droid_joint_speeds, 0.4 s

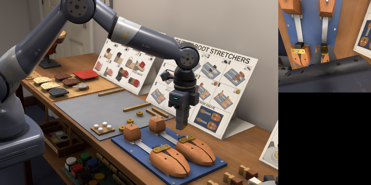R joints 42 53 56 0 71 -150, 492 -389 85, 0 0 -100, 95 30 0, 23. Torso joints 456. Base. Camera -248 -1079 577, 59 72 -36, 78 -63 2

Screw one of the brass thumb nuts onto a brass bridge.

[0.11, 0.12, -0.19, 0.01, 0.06, -0.35, 1.00, 0.000, 0.000, 0.000, 0.000]
